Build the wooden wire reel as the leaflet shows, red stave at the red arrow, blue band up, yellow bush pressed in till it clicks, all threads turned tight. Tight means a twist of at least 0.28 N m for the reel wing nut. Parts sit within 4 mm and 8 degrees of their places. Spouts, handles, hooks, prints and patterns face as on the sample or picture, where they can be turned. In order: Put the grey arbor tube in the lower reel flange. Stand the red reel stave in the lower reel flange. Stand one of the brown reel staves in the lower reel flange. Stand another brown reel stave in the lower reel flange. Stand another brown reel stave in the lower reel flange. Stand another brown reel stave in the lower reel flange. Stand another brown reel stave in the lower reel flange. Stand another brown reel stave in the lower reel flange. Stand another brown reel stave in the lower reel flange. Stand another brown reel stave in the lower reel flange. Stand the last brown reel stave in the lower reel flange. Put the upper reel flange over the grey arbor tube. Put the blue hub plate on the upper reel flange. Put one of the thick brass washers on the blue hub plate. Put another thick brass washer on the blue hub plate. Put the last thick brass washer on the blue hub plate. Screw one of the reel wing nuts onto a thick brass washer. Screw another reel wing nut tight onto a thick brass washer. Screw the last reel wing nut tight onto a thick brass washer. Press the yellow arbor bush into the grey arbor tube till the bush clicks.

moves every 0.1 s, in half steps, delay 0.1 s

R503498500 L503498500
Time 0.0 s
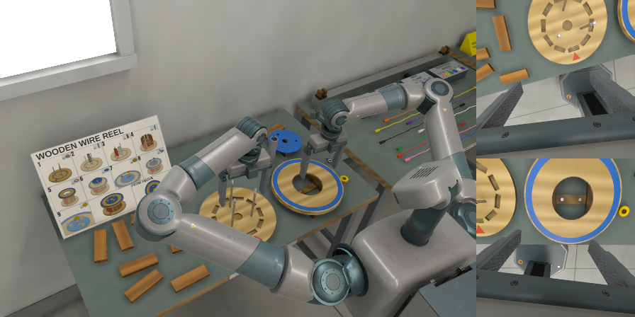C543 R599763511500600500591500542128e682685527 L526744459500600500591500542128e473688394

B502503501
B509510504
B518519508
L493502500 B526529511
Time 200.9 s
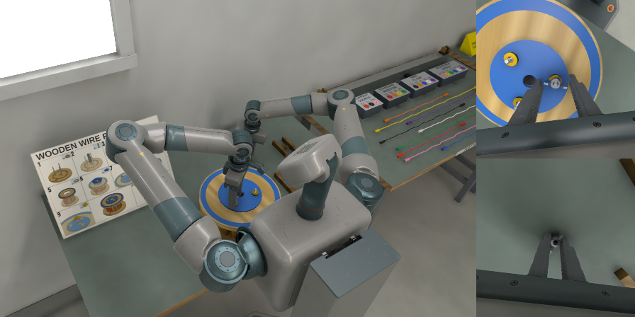C543 R540814574500600500595500469018e619719555 L523774480500600500476500403050e442692459

L500498497500348500500e510460490
L500498497498348499500
L500498497498346499500
L500498497500342500500
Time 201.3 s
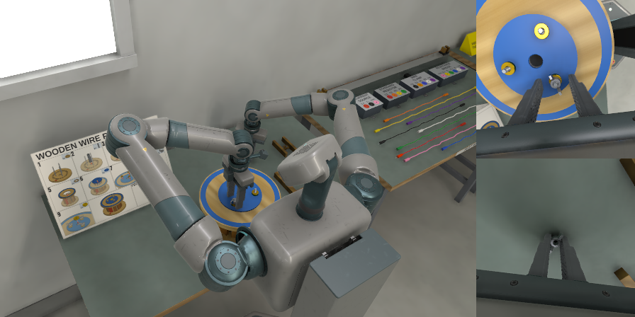C543 R540814574500600500595500469018e619719555 L523774480500600500557500418050e444686457

L500498497500340500500e517456490
L500498497500340500500
L500498497500340500500
L500498497500340500500e520454490
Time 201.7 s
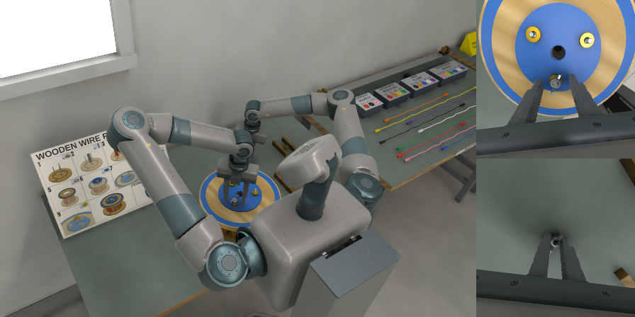C543 R540814574500600500595500469018e619719555 L523774480500600500600500492050e446678456

L500498497500340500500
L500498497498340499500e526450487
L500498497500340500500
L500498497500350500500
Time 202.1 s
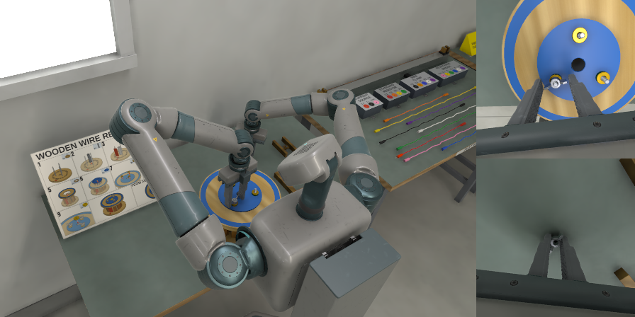C543 R540814574500600500595500469018e619719555 L523774480500600500570500572050e450670454

L500498497500380500500
L500500497500412500500
L500498497500434500500
L498500496500446500500
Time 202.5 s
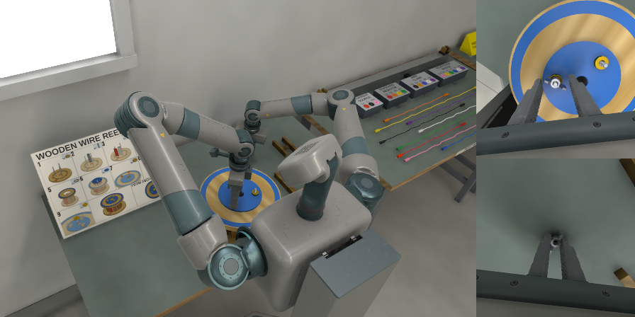C543 R540814574500600500595500469018e619719555 L523774480500600500511500599050e455663452

L500498497500450500500e517476493
L501498496500452500460e554438482
L500498497500464500460e561432480
L501498498503478500464
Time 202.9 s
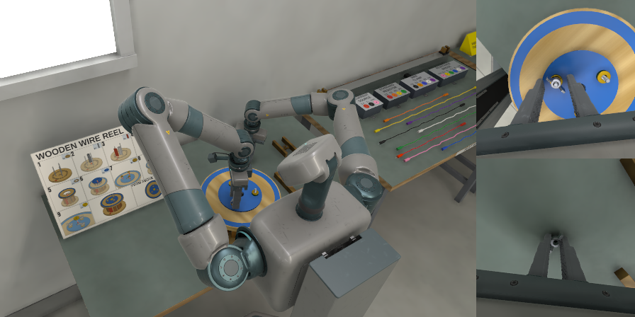C543 R540814574500600500595500469018e619719555 L523774480500600499483501599028e459659451

L500498497
hold
hold
hold
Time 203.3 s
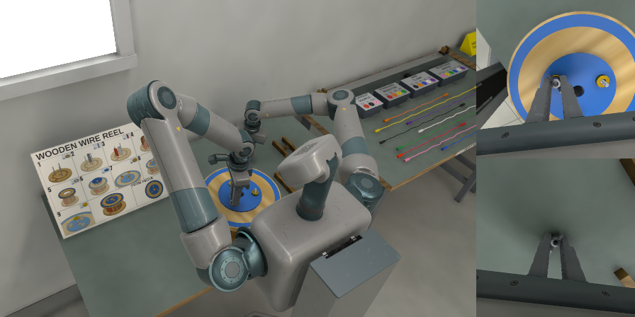C543 R540814574500600500595500469018e619719555 L523774480500600499477501597018e465652449

L500498497501546498500
L500498497501592498500
L500498497501628498500e448556517
L500498497501640498500
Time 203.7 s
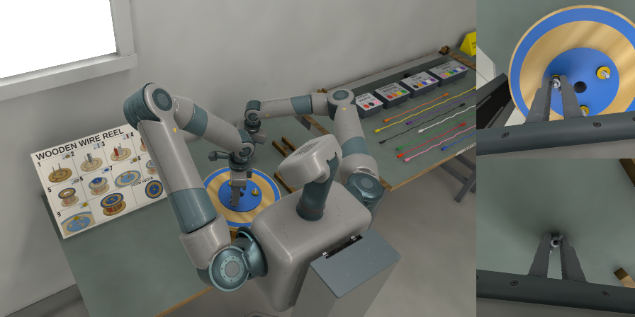C543 R540814574500600500595500469018e619719555 L523774480500600499504501600018e462654450

L500498497501644498500
L500498497501646498500
L500500497501646498500e458558514
L500500497501646498500
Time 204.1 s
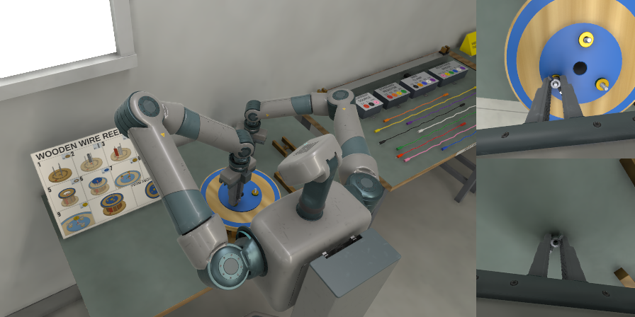C543 R540814574500600500595500469018e619719555 L523774480500600500575501567018e455663453

L500500497501646498500
L500500497500648497500e466556510
L500500497500648497500
L500500497500648497500
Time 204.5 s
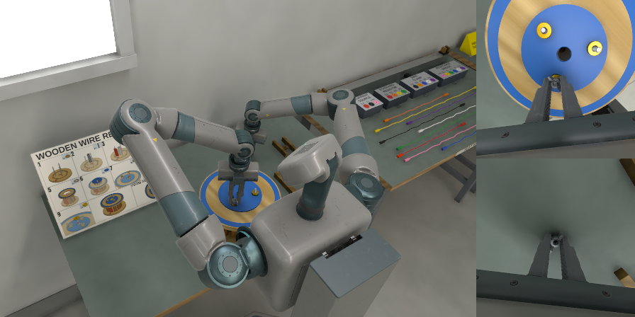C543 R540814574500600500595500469018e619719555 L523774480499600500600501492018e450671455

L500500497500646497500e474552509
L500500497500646497500
L500500497498646499500
L500500497498648499500e479548509
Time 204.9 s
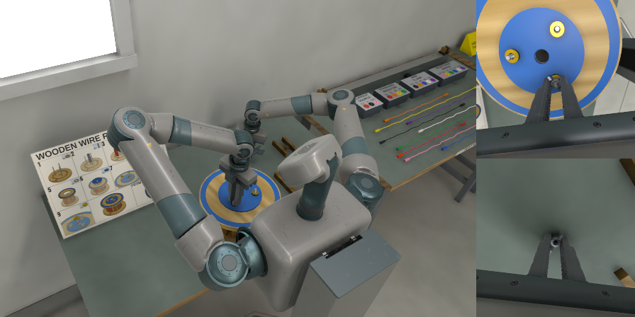C543 R540814574500600500595500469018e619719555 L523774480499600500563501422018e446678456

L500500497498648499500
L500500497498648499500
L500500497498646499500e485544507
L500500497498646499500
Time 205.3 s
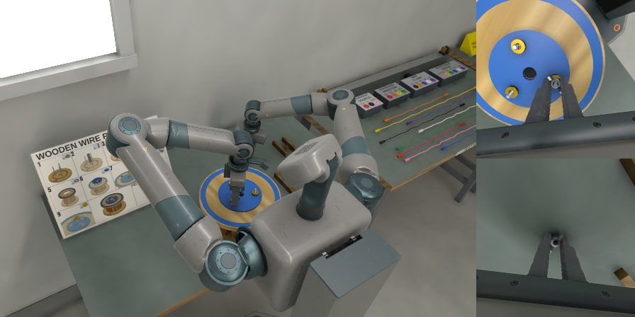C543 R540814574500600500595500469018e618719555 L523774480500600501486501401018e444685458

L500500497498646499500
L500500497498646499500e488540506
L500500497500648500500
L500500497500648500500
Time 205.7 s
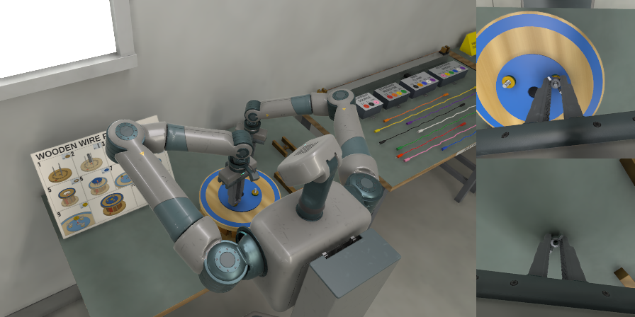C543 R540814574500600500595500469018e619719555 L523774480500600501419501441018e442692459

L500500497500648500500
L500500497500646500500e494536505
L500500497500646500500
L500500497500648500500
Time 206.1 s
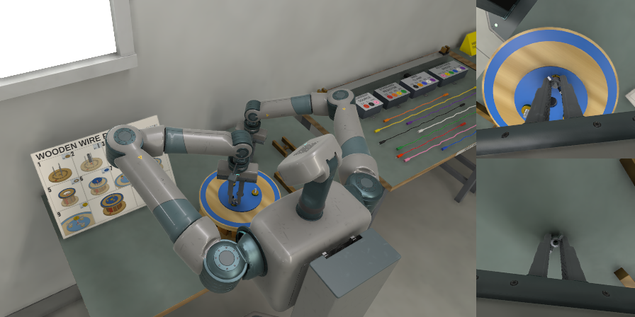C543 R540814574500600500595500469018e619719555 L523774480500600500402500519018e441697460

L500500497500648500500
L500500497500640500500e497530505
L500500497500602500500
L500500497500560500500
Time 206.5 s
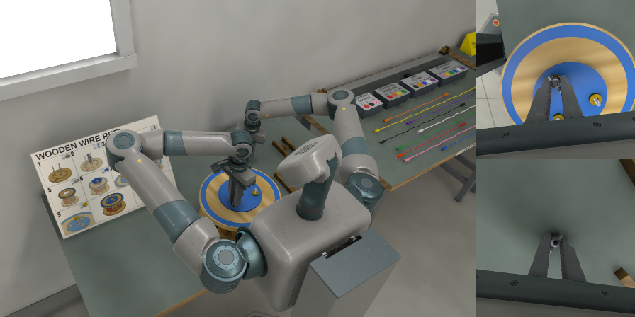C543 R540814574500600500595500469018e619719555 L523774480500600500444500583018e440703461

hold
hold
L500498497500500500500
hold
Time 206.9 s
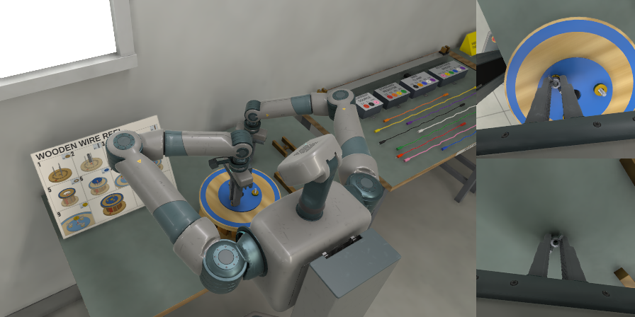C543 R540814574500600500595500469018e619719555 L523774480500600500458500591018e440703461

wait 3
L500498497500500500500
L500498497500508500500
L500498497500516500500
hold
L500498497500512500500
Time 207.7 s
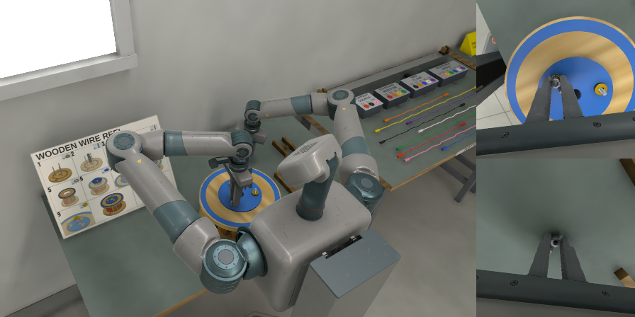C543 R540814574500600500595500469018e619719555 L523774480500600500461500592018e440703461

hold
hold
hold
L500498497500514500500
L500498497500524500500
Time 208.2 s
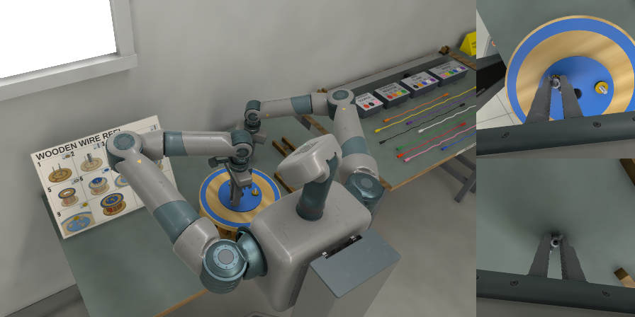C543 R540814574500600500595500469018e619719555 L523774480500600500463500593018e440704461

L500498497500524500500
hold
hold
hold
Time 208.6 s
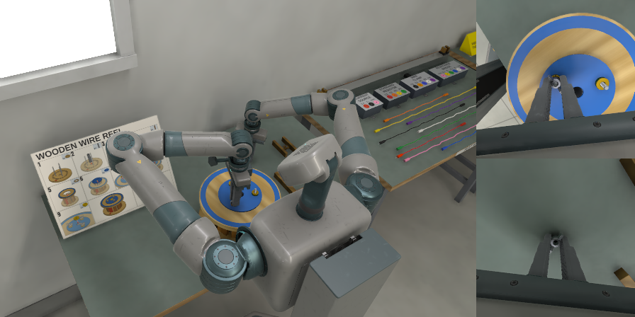C543 R540814574500600500595500469018e619719555 L523774480500600500472500596018e440704461

hold
R500486497 L500498497500504500530
R499472494500498500500 L500496497
R496444488500490500500 L500486497
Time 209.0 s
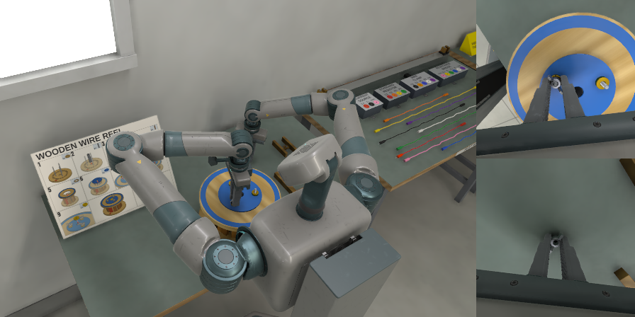C543 R540813574500600500595500469018e619719555 L523774480500600500473500596036e440704461

R493418473500478500500 L496472495500500500500
R485398445500454500500 L483448493500492500500
R479388416500432500500 L459434488500480500500
R473384397500414500500e487438494 L416442480501460498500
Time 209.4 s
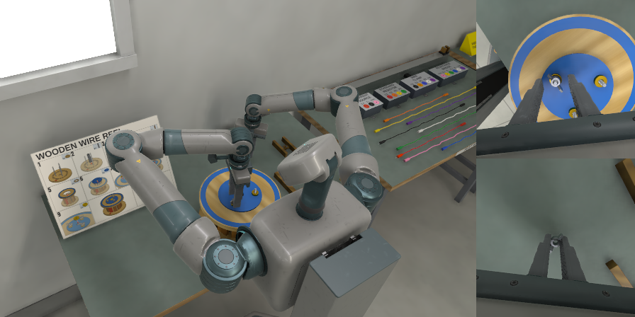C543 R539803571500600500598500479018e620714554 L522771480500600499473500596048e440702460

R468384386498406499500 L376464471500440500500
R465388380500402497500 L349484464500426500500e390496358
R463394376500400497500 L336494462500420500500
R464404371498400499500 L336496462500420500500
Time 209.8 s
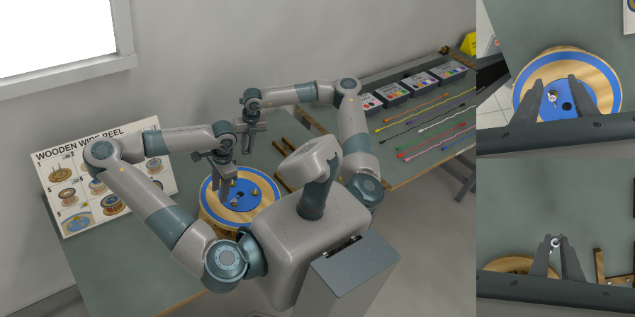C543 R534785554500600501596500528018e619704553 L506763476501600500448500585048e427698444

R466412365498400499500 L339496461499420502500
R465422360498398499500e437454489 L351496465500426503500
R463432356498398499500e426456487 L367496469500434503500
R461442352498400499500e416460484 L399498477500450503500
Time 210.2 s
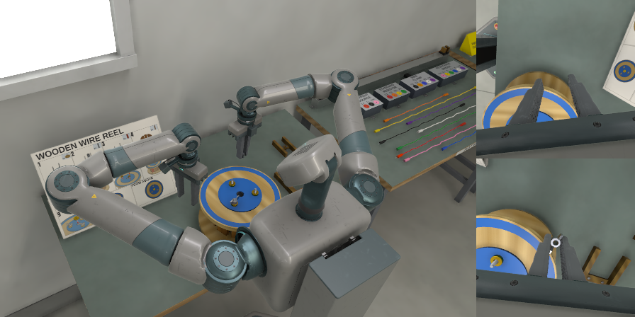C543 R529770533500600501567499575018e612696551 L480763470501600500416501555048e413701418

R461456355498404499500e408472484 L430498482499466502500
R467482371498418499500e413488487 L463498491499480502500
R475510397497436500500e425506491 L483498496
R488530435497460500500
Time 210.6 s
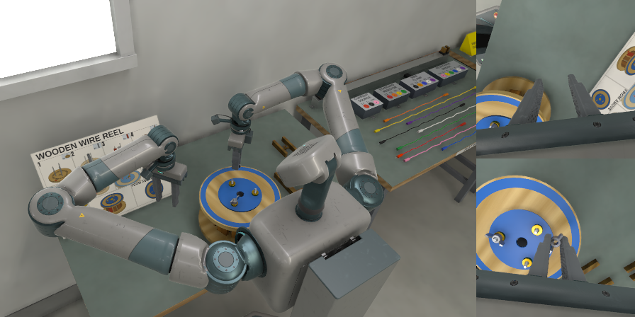C543 R522763510501600501519499598018e598690549 L466763467501600500406501534048e409703405

R494534467
R501526488
hold
hold
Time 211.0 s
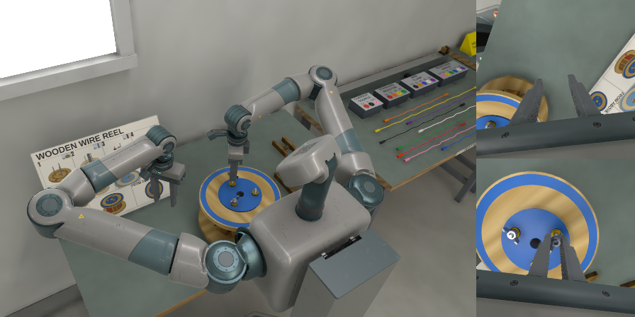C543 R521768502501600500501500600018e591692548 L465763467500600500405500532048e408703404

hold
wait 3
R504498501 L506498502
R506498502
hold
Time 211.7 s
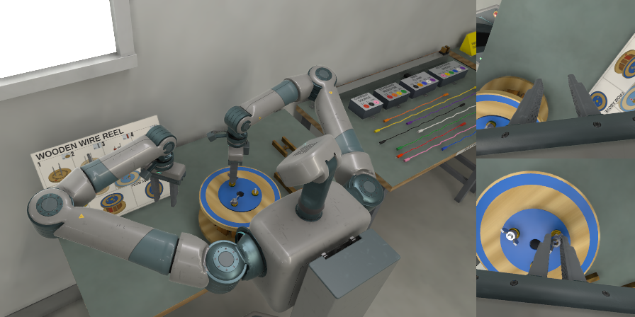C543 R521768502500600500501500600018e591693548 L465763467500600500405500532048e408703404

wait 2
L504498498
hold
R501500498
R501502498502500501500
R498506499
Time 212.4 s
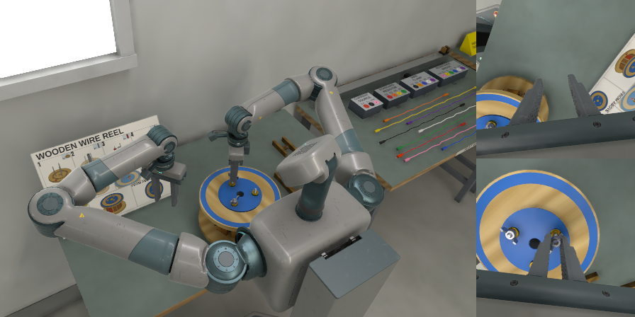C543 R521768503500600500501500600018e592693549 L466763467500600500405500532048e409703405

R500508500
R501510498
R503512500
R503512500
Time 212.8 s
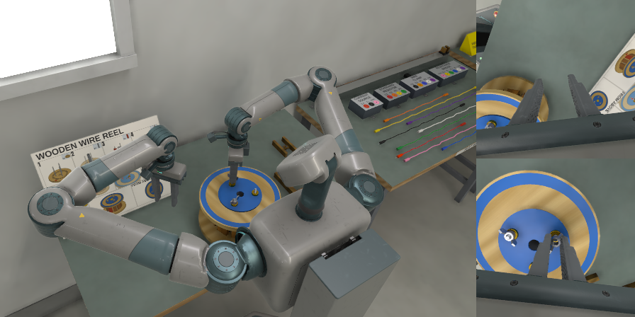C543 R521770503500600501501499600018e591694549 L466763467500600500405500532048e409703405

R503512500
R501512498
R502512497
R504510498
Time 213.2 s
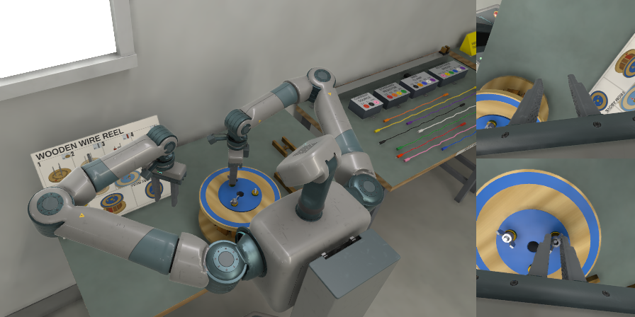C543 R521772503500600501501499600018e591695549 L466763467500600500405500532048e409703405

R503506500
hold
hold
R503498500500546500500
